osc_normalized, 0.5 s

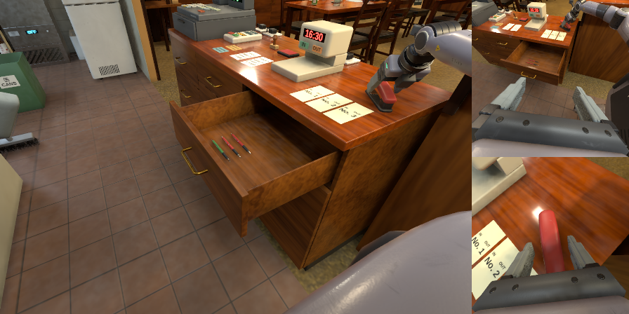R 499 -761 217, 50 -37 -78, -58 -81 2, 66. L 364 37 446, 29 -77 -57, -96 -23 -18, 94. Camera 132 -42 507, 67 -38 -64, -49 -87 0

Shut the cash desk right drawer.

[-0.059, 0.574, 0.221, 0.005, -0.011, 0.026, -0.41, 0.000, 0.000, 0.000, 0.000, 0.000, 0.000, -1.00]
